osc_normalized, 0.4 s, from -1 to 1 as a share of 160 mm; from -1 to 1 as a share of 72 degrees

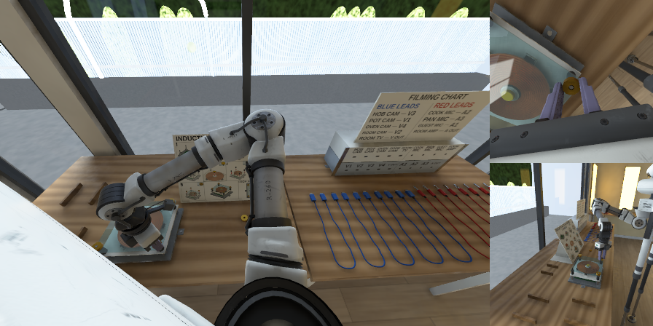R 307 377 101, 0 -1 -100, -22 -98 1, 27. Base. Camera 244 36 632, 66 32 -68, 44 -90 0

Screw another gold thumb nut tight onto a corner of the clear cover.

[0.000, 0.000, 0.000, 0.000, 0.000, -0.003, 0.33, 0.000, 0.000, 0.000]
